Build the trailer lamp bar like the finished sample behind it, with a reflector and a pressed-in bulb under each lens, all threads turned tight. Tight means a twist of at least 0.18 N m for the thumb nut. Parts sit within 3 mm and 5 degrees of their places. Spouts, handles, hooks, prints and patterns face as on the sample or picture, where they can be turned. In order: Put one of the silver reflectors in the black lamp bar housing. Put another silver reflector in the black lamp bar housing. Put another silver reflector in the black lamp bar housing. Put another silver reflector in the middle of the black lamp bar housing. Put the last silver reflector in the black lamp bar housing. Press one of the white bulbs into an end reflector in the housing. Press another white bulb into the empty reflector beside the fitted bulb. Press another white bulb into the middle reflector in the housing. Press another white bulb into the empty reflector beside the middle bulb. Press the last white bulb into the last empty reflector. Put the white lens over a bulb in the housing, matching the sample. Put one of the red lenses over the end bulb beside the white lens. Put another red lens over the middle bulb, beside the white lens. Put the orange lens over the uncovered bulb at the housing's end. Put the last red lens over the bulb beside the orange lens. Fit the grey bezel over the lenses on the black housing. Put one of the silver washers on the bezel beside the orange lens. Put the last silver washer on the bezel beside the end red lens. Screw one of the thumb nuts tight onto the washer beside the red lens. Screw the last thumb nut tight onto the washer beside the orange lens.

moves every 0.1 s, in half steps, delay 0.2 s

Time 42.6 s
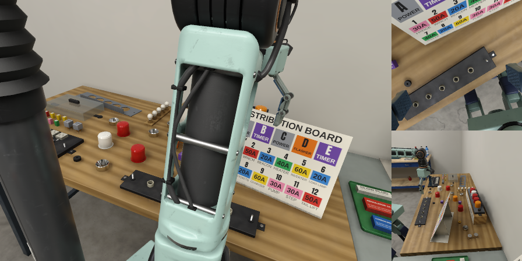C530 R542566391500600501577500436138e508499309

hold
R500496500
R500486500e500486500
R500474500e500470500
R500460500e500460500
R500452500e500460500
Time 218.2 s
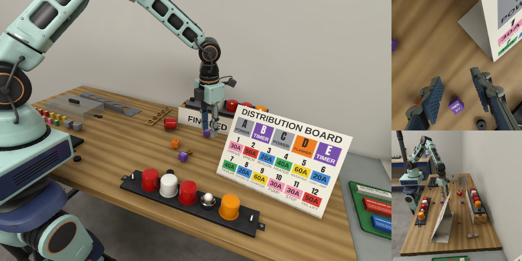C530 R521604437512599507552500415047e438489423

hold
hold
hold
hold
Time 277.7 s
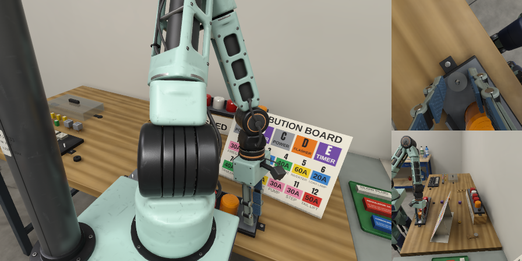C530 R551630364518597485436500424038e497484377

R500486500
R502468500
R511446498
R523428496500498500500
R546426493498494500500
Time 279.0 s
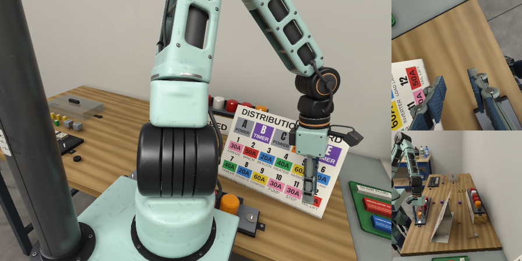C530 R586602361521597486448500415038e501478368

R602498520501482496500
R601500528501480496500
R599500538501478496500
R589500551501478496500
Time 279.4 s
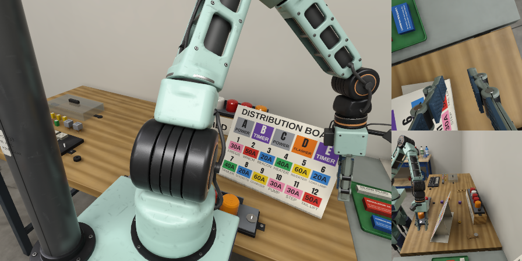C530 R609601364524596489460499408038e517482371

R583498562501478496500
R571500574501478496500
R563500585501478494500
R546500592501478494500e520540526
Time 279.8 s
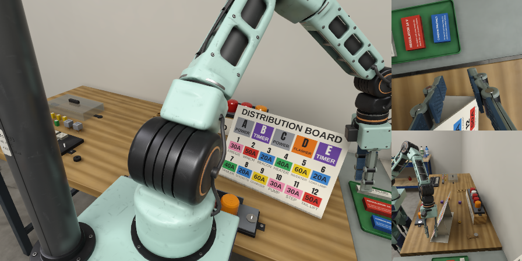C530 R628601376527596492476499403038e531490374

R533500598501478496500e516540527
R524500605501478496500e512538524
R516500602501480496500e508536524
R504502604503482496500e504536527
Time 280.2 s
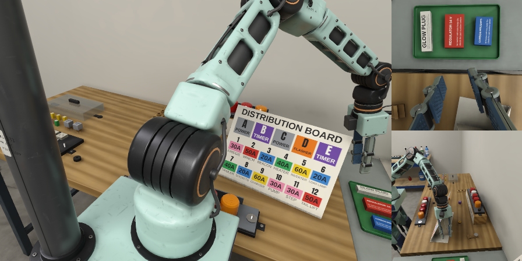C530 R638601397530595497492499400038e537500379

R497504605503484496500
R491510604502484498500
R488518599500484498500
R484526599502486498500
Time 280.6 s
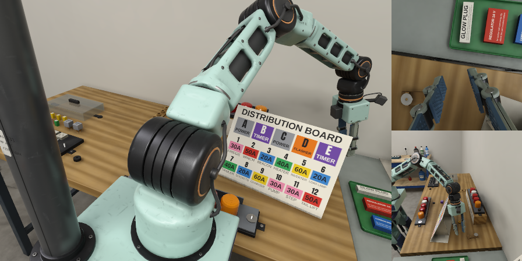C530 R638602420532595501506499400038e538509385

R478534598502488498500
R479546590502488498500
R479558580500488498500
R484570562500492498500
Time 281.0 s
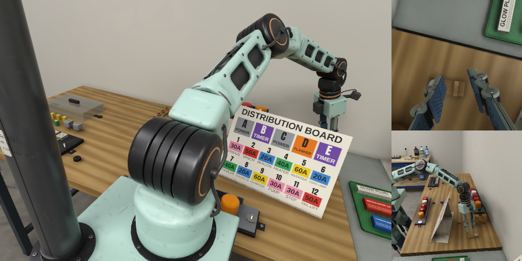C530 R634608442533594505516500401038e540520391

R489572541502496498500
R494562523502496498500
R498542510
R500522502
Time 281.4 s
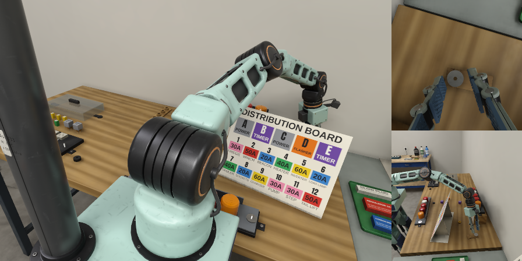C530 R631624454533594506521499402038e542535395

hold
R500500500
hold
R500502500
R502508500
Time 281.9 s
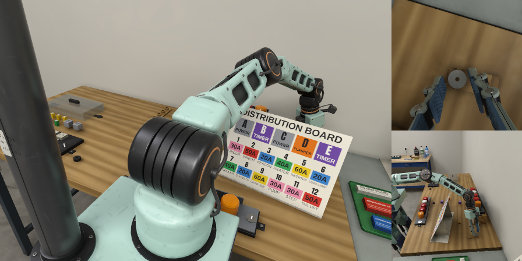C530 R631628455533594507522500402038e542538395

R506516501
R506520501
R506518501
R506510501
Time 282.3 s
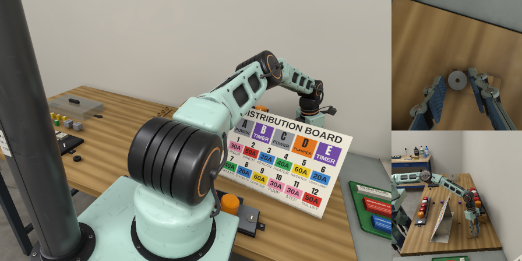C530 R631630455533594507522500402038e543540395

hold
R500500500
R500500502500500500489
R500500502
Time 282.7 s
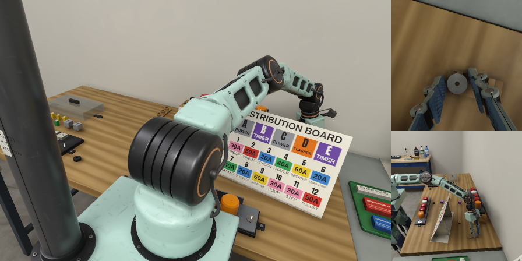C530 R632632455533594507522500402038e545543395

hold
hold
hold
hold
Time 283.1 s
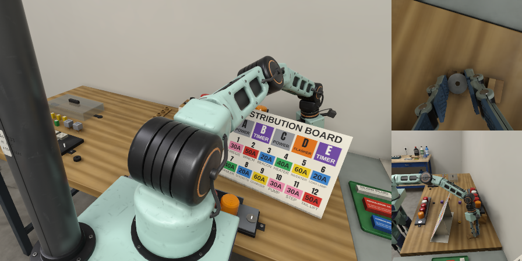C530 R632632455533594507522500402028e545543395

R500484500
R498466500
R490442496
R481426493500502500500
R461416492
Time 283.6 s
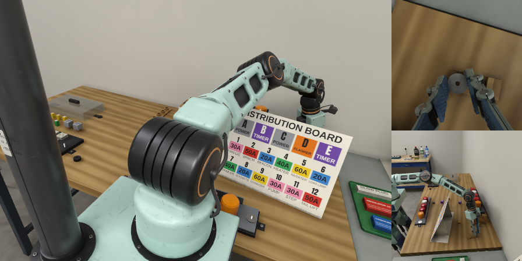C530 R632628455534594507522500402028e544540395

R439420490500502500500e432414507
R420434491500504500500e418420507
R408450493
R399464498498504502500
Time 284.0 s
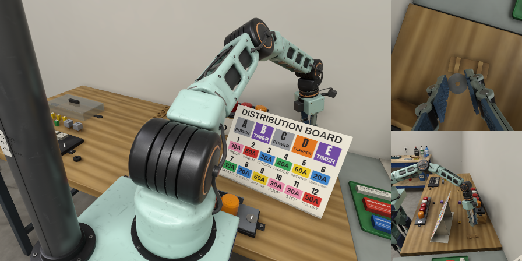C530 R622610453534594508520501402028e533523395

R396476504498506502500
R397486510498506502500
R397492514498504500500
R396496518498504500500
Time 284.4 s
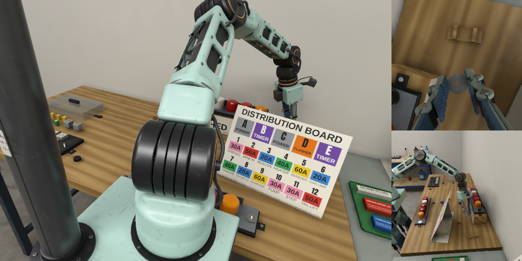C530 R600602453534594507517501401028e515509395

R398500520498504502500
R399500520498504502500e431500499
R397500522500504500500
R397500524500504500500
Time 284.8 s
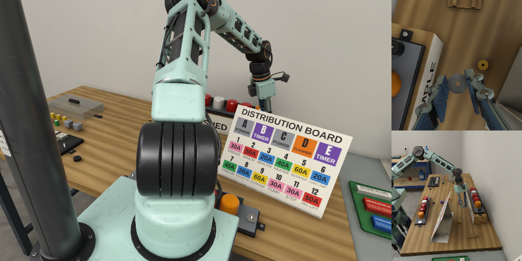C530 R579602457534594505515500401028e498504394

R399500524498504500500
R401502521498504500500
R397502522500504502500
R396500520500504502500
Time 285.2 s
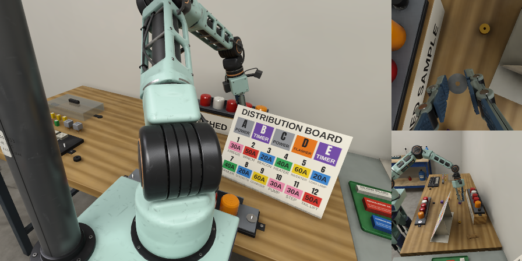C530 R554602462535594504511500401028e483505393

R396500518500504500500
R397500514500504500500e443512487
R395500507500504500500e444512485
R397500500500504500500e448508484
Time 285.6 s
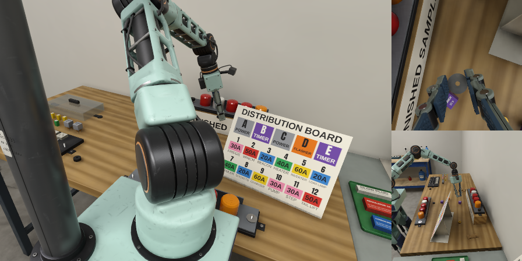C530 R530602467534594503508500400028e471506391

R398500494500504502500e449504478
R397500485500504502500e450500472
R401500474500504500500
R403500460500504500500
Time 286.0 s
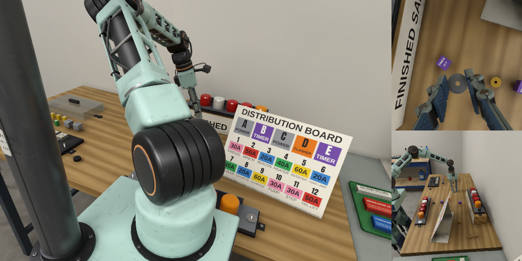C530 R507602466534594502505500400028e459508386

R411500449498504500500
R417502436498506500500
R427504427
R436508419500504502500
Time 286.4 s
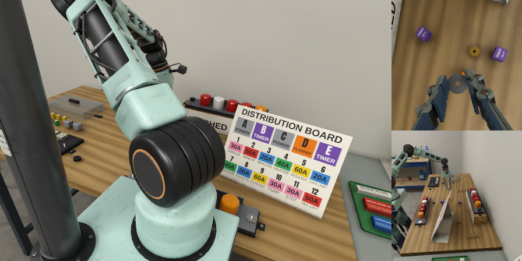C530 R486602457535594501502500400028e447506377

R445510412
R452514407498504500500e467478428
R459516404
R465522403498504500500
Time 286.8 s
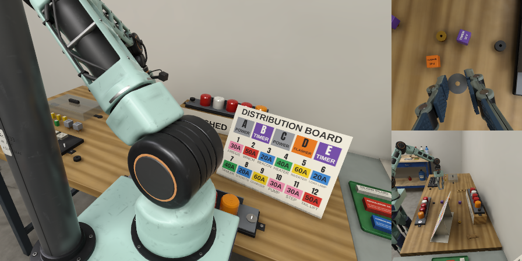C530 R473604438534594500499501400028e439499362

R471526404
R475534405
R478540407498502500500
R484550421
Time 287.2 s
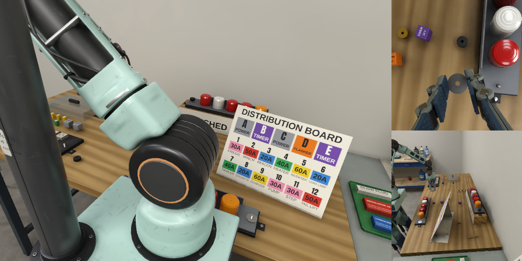C530 R466608419534594499497500400028e434495346

R490558436500502500500
R494552463
R497536483
R499518496
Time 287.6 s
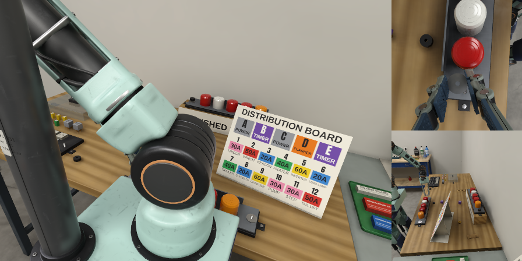C530 R462621401534594499496501400028e431495337

hold
hold
hold
hold
R496500501
